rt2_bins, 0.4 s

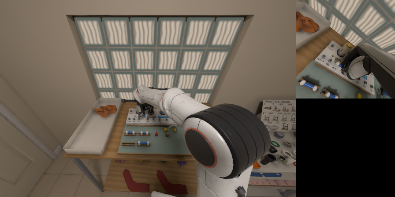R 588 332 125, -8 -2 -100, 98 17 -8, 5, tips 21 54 176, 34 80 178, 10 80 177, -14 60 79, -31 59 72. Base. Camera 28 175 697, 80 15 -58, 19 -98 0

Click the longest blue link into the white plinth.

0 141 124 118 128 130 129 255 128 128 128 128 128 128 128 128 128 128 128 128 128 128 128 128 128 128
